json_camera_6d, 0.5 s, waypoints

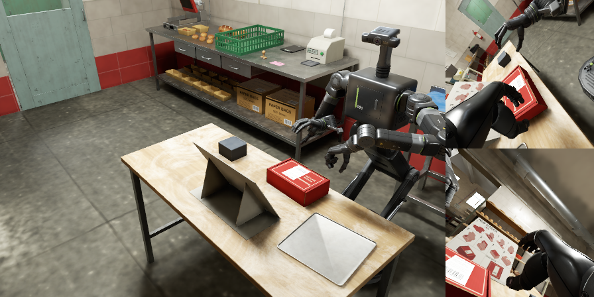R 377 -58 1801, -71 68 -16, -43 -61 -66, 70, tips 15 5 125, 21 89 126, 4 89 126, -12 90 122, -27 89 109. L 493 83 1599, -8 90 43, 61 38 -69, 34, tips 15 -22 124, 23 -71 125, 6 -71 125, -10 -40 66, -21 -39 59. Base. Camera 1879, -4 -86 -50
{"right": {"position": [0.377, -0.058, 1.801], "rotation": [0.551, 0.405, -0.730, -0.434, -0.609, -0.665], "gripper": 0.070, "thumb": [0.015, 0.005, 0.125], "index": [0.021, 0.089, 0.126], "middle": [0.004, 0.089, 0.126], "ring": [-0.012, 0.090, 0.122], "little": [-0.027, 0.089, 0.109]}, "left": {"position": [0.493, 0.083, 1.599], "rotation": [0.785, -0.207, 0.583, 0.614, 0.382, -0.691], "gripper": 0.034, "thumb": [0.015, -0.022, 0.124], "index": [0.023, -0.071, 0.125], "middle": [0.006, -0.071, 0.125], "ring": [-0.010, -0.040, 0.066], "little": [-0.021, -0.039, 0.059]}, "base": [0.000, 0.000, 0.000]}

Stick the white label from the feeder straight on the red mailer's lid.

{"done": true}
